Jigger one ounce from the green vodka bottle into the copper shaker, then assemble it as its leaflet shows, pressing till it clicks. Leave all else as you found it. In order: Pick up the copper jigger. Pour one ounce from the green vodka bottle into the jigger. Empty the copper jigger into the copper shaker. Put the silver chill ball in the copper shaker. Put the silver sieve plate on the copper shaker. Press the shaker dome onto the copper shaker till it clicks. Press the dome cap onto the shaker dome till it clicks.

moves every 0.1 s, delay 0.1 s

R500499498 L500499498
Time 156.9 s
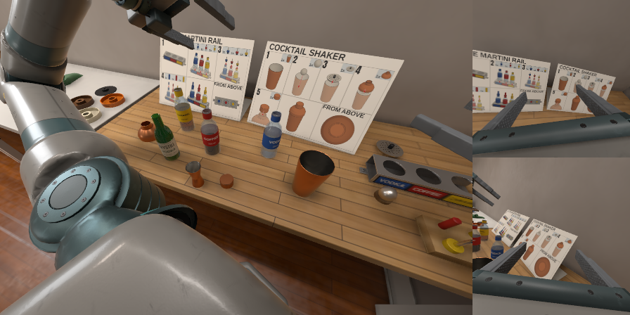C549 R602547319471507595595490530128e628616214 L481529377555550567583460462128e376545340 E542549

E490500
E465500
R500499499 E431500
E400500
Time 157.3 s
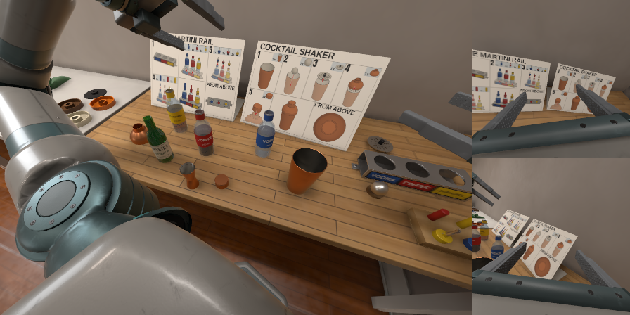C549 R594547327464507593592490537128e629616224 L469529375549550571586460469128e368545331 E537549

E381500
E381500
E400500
E434501
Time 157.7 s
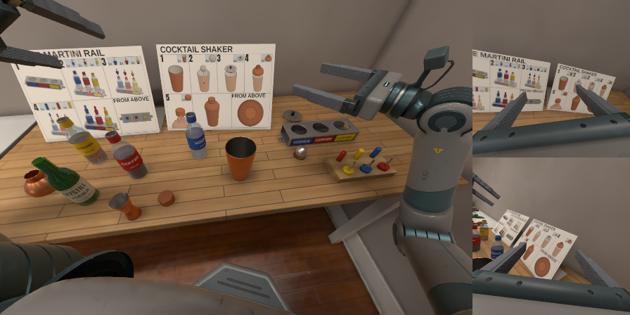C549 R537547360425507565565490576128e615616285 L404529345511550586591460512128e334545259 E510549

hold
hold
hold
hold
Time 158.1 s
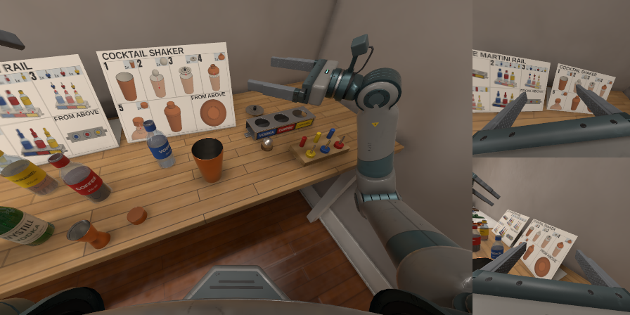C549 R514547365415507552551490585128e604616303 L385529327496550587588460527128e331545231 E500549

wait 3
R501498499 L501497499
R501495499e500496500 L501494499e500495501
R501490499e500491499 L501489499e500490501
R501485499e500486499 L501485499e500485500
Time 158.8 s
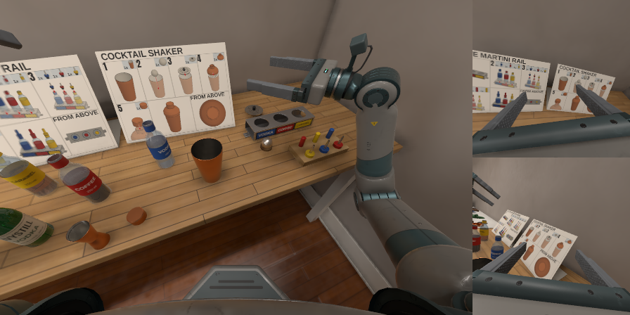C549 R513547365415507552551490585128e603616304 L385528327496550587587460527128e331546231 E500549

R501480498e500482499 L501480499e500481500
R501476498e500478500 L501476499e500477501
R501472499e500474501 L501472499e500474503
R502468499e500471503 L501468499e500472506
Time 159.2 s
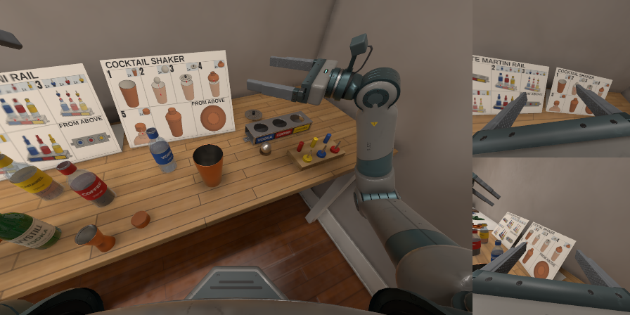C549 R513547365415507552551490585128e603617304 L385528327496550587587460527128e331546231 E500549

R502467499e500470504 L501466499e500472507
R501469499e500472502 L501469499e500473505
R501472499e499474500 L501472499e500474502
R501474499e499475499 L501473498e500474500
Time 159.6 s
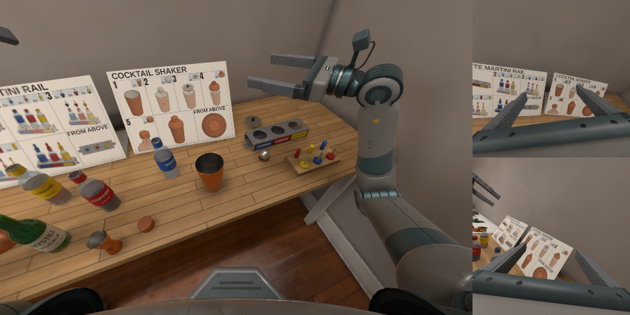C549 R513545365415507552551490585128e603614305 L385527327496550586587460527128e331545232 E500549

R501474499e500475499 L502472498e500473500
R501473499e500474499 L502472498e500473501
R501472499e500473500 L502472499e500473502
R501473499e500474500 L501473499e500474500
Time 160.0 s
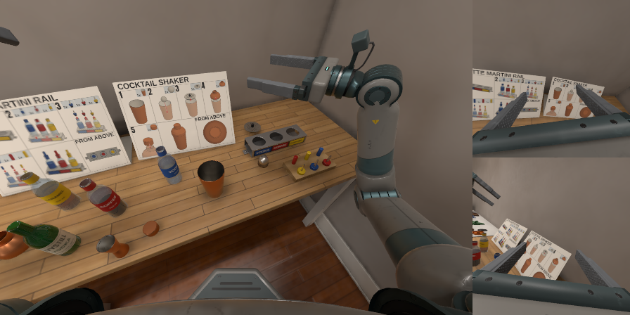C549 R513546365415507552551490585128e603616305 L385527327496550587587460527128e331546232 E500549

R501472499e500474500 L501472499e500474501
R501473498e500475500 L501473499e500474500
R501473498e499475500 L501473499e500474501
R501473499e499474500 L501473499e500474502
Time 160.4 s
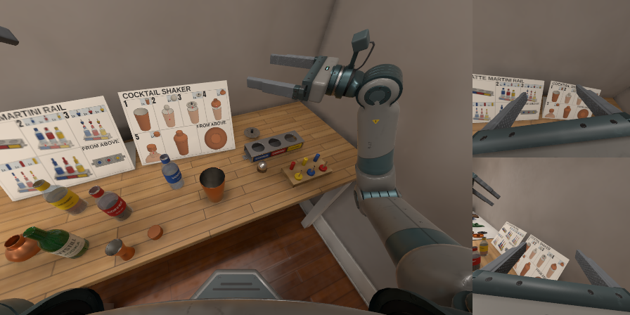C549 R513545365415507552551490585128e603615305 L385527327496550587587460527128e331546232 E500549

R501473499e499475500 L501472498e500474501
R501473499e500475499 L501473498e500474500
R502473498e500474499 L501473499e500473501
R502472499e500473500 L502471499e500473502
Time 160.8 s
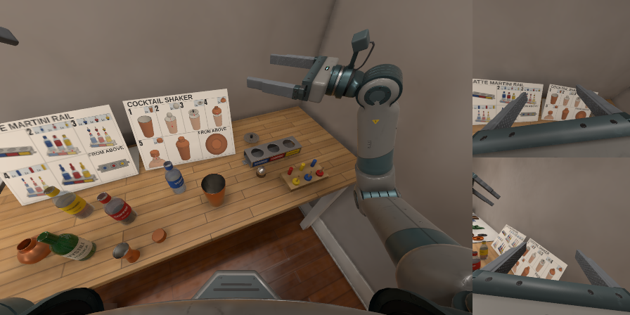C549 R513545365415507552551490585128e603616305 L385527327496550587587460527128e331546232 E500549

R502473499e500474500 L502472499e500473501
R501473499e500474500 L502472499e500473501
R501473499e500474500 L501473499e500473501
R501472498e499474500 L501472498e500473501
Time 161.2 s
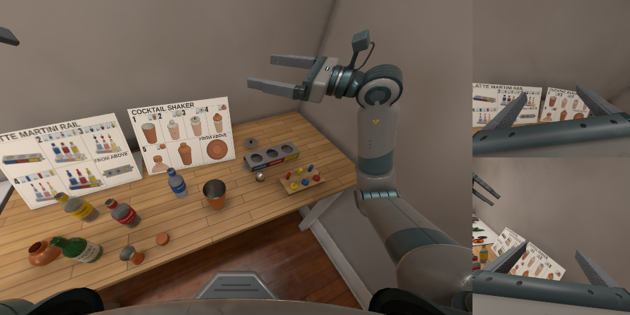C549 R513546365415507552551490585128e603616304 L385527327496550587587460527128e331546232 E500549

R501472498e499474500 L501472498e500474501
R501472498e499474500 L501472498e500474501
R501472499e500474500 L501472499e500473502
R501473499e500474500 L502472499e500473501
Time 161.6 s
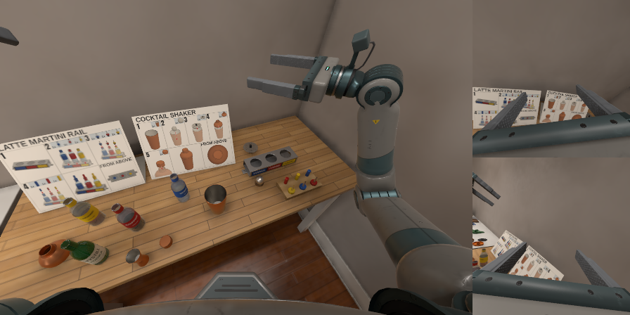C549 R513545365415507552551490585128e603614305 L385527327496550587587460527128e331545232 E500549

R501473499e500474500 L502472499e500473501
R502473499e500474500 L502472498e500473501
R502473499e500475500 L501473498e500474500
R502475499e500476499 L501475498e500475500
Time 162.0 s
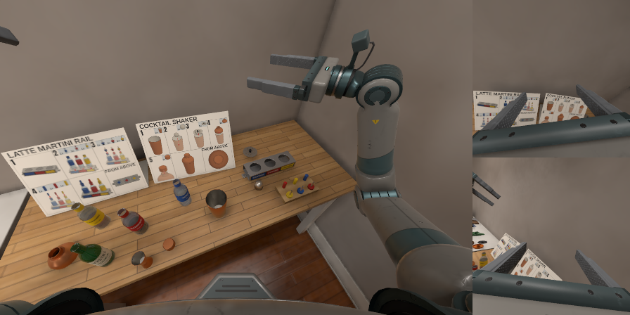C549 R513545365415507552551490585128e603616305 L385527327496550587587460527128e331546232 E500549

R501478498e499478497 L501478499e500476498
R501482498e499482496 L502481499e500478496
R501486498e499487497 L502486499e500484497
R501491499e500492498 L501491498e500491499
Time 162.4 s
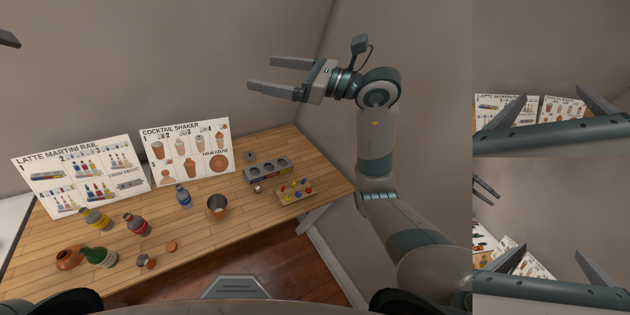C549 R513547365415507552551490585128e603616303 L385529327496550587587460527128e331545230 E500549

Re500497500
hold
hold
hold
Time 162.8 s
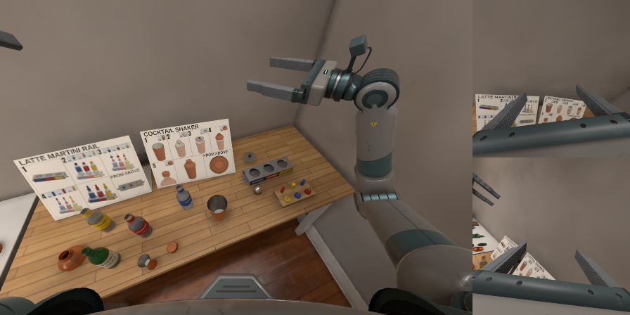C549 R513547365415507552551490585128e604616303 L385529327496550587587460527128e331545230 E500549

hold
B500500501
B498497507
B494493518
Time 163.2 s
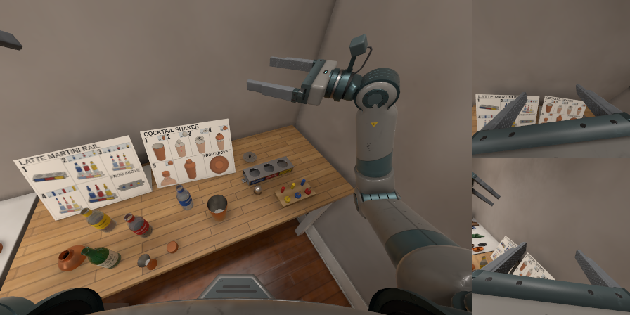C549 R513547365415507552551490585128e604616303 L385529327496550587587460527128e331545231 E500549

B489488532
B485483544
B482479555
B480475564
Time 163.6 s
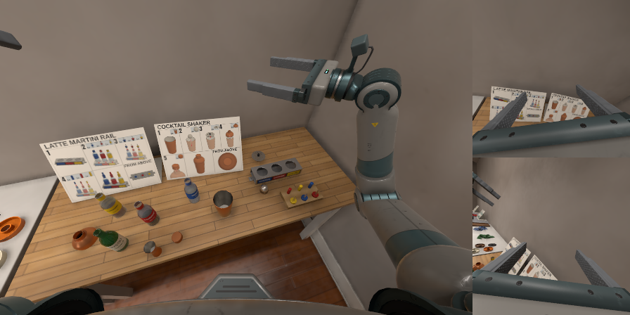C549 R514547364415507552551490585128e604616303 L385529326496550587587460527128e332545230 E500549

R502499499 B478473571
B477471575
B476470576
L502499499 B476470576
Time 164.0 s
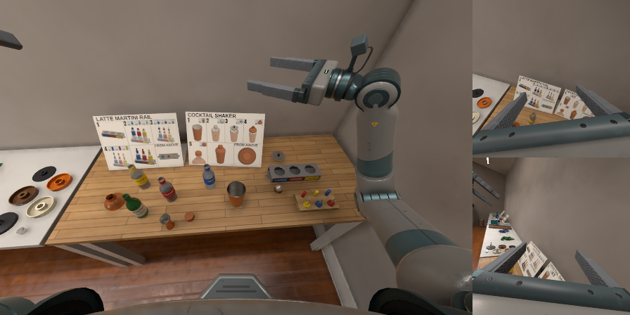C549 R514547365415507552551490585128e605616302 L385529327496550587587460527128e331545237 E500549

B477472573
B479474567
R501500500 B482477559
B485482549
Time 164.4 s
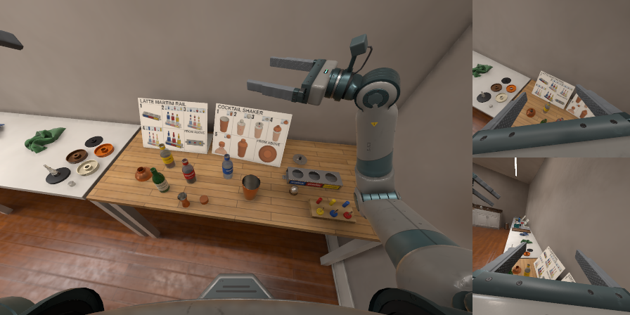C549 R513547365415507552551490585128e604616303 L385529327496550587587460527128e330545236 E500549

B488487537
B492491524
B497496511
hold
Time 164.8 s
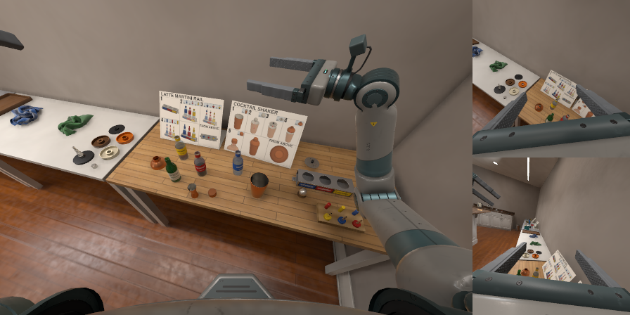C549 R513547365415507552551490585128e603616304 L385529328496550587587460527128e331545232 E500549

hold
hold
hold
hold
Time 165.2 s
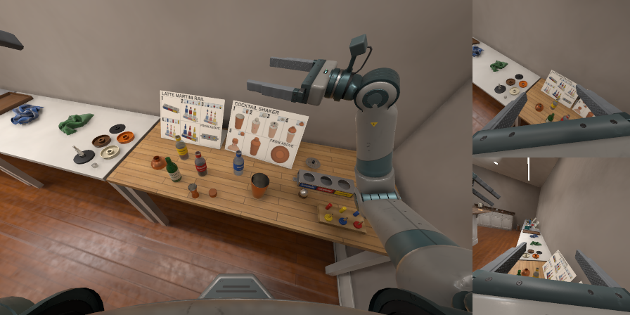C549 R513547365415507552551490585128e604616303 L385529327496550587587460527128e331545230 E500549

hold
hold
hold
hold
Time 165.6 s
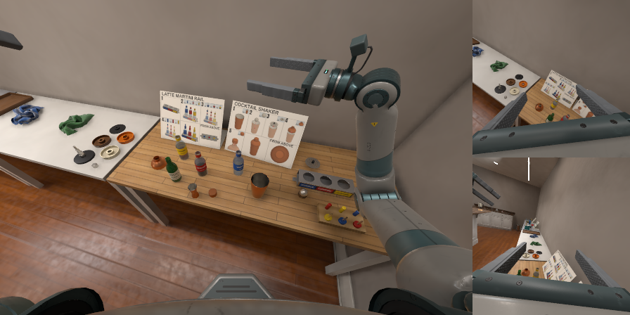C549 R513547365415507552551490585128e604616303 L385529327496550587587460527128e331545231 E500549

hold
hold
R495512497499500498500 L506498512501503503493
R487527496497500496494 L511498528502506506482
R478544494495499494500 L517498546503509509500
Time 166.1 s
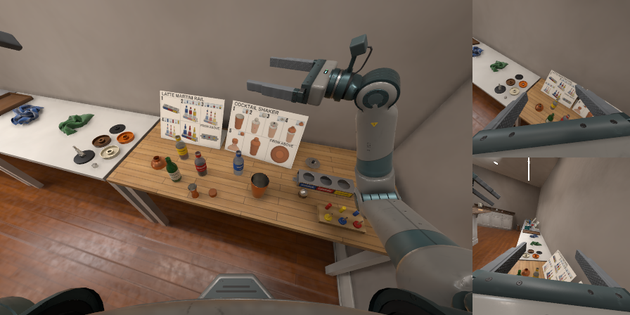C549 R512549365415509552551490585128e603617303 L385528329497549587589461525110e331545234 E500549

R473554494495499493494 L521498556505511511490
R470559492494499491500 L523498561506512512500
R468561491494499491496 L524500561506512513493
R468561490494499491500 L524506559506512513500
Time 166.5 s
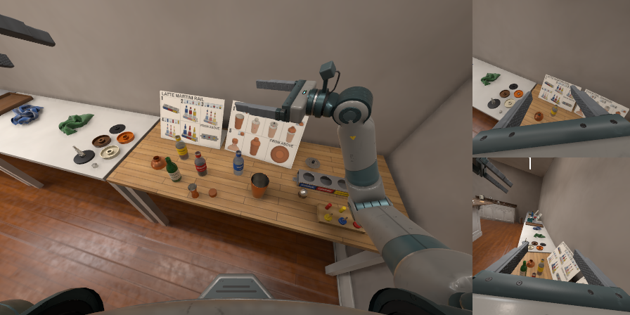C549 R504565363415518550550491586118e600622299 L391528346501546589595470514100e332544245 E500549

R468562490494499491497 L524516555506512512493
R469562490493499490500 L522532544505511510500
R469562491493499490496 L519547530504508508500e500513505
R469561490493499491500 L514558514503505505500
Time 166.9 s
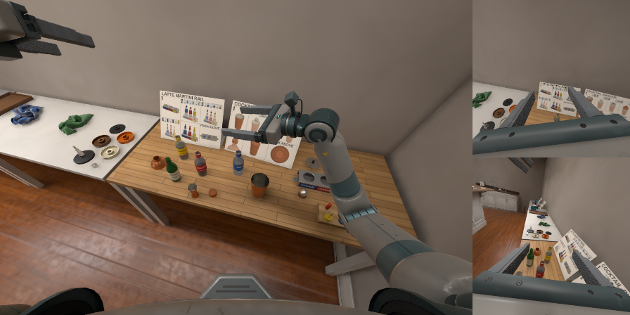C549 R491589360418532547547493588107e592631294 L399536367508541591599485498086e335546258 E500549

R469561490494499491496 L511563503502504504500
R469561490494499491500 L509566497
R469561491494499490496 L509566495501502502500
R470562491493499490500 L510566496501502502500
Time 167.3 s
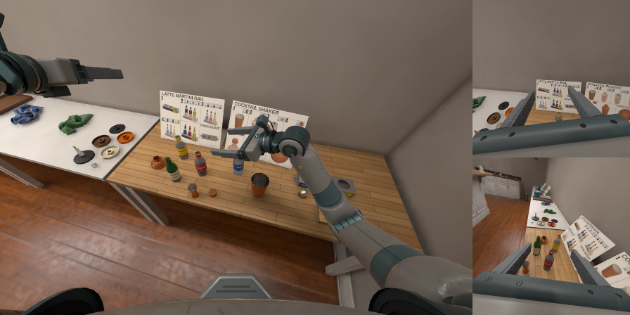C549 R481608357421543544546494589103e587636291 L402555370510540591599490494086e334550254 E500549

R470562491493499491497e472514490 L510566496501502502500
R470562491493499491500 L510566496501502502500
R469561491494499491496 L509566495501502502500
R469561491494499490500 L509566495
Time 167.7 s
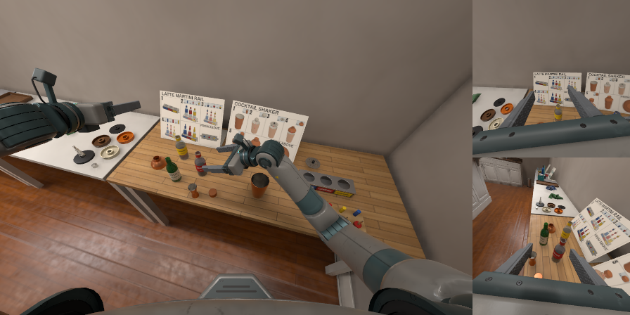C549 R469633354427556538544496590092e575641286 L406581369511539591599492491086e334557252 E500549

R470561490494500491496 L509566496500502502500
R470560491494500491500 L509566496500503502500
R471560490494499491497 L509566496
R472555491494499491500 L508565495501502502500e506524510
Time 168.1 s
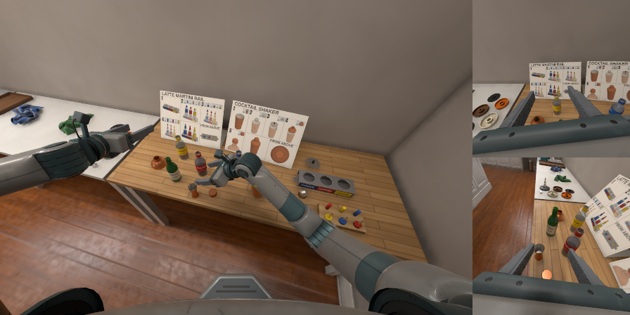C549 R460652352432565534543498590088e568644284 L408601368512539591599494489086e335563253 E500549

R476549492495499492500 L509565496501502502500
R481538494496500494500 L509565496501502502500
R487528495497500496500 L509566496501502502497
R493516496 L509566495501502502497
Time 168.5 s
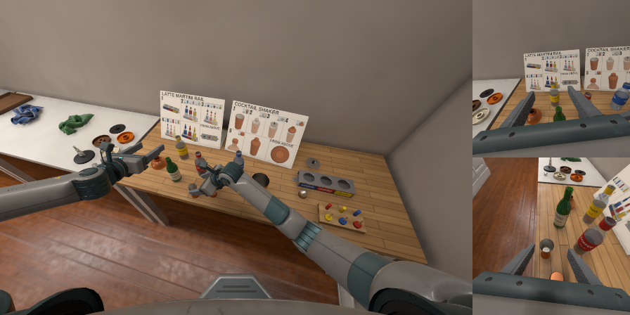C549 R450670349439574529542500591085e559645283 L411625367514538591599496486086e337572257 E500549

L509565496
L508560496500502502500
L507554496
L505542497500501502500
